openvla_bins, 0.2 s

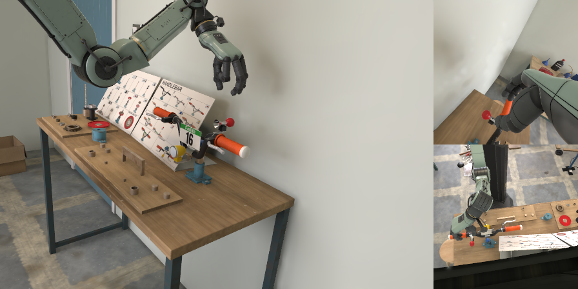R 35 -175 975, 2 90 44, 68 31 -66, 50, tips 19 22 149, 30 90 150, 8 91 150, -13 49 79. Base. Camera 498, 11 -94 -33

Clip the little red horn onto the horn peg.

done
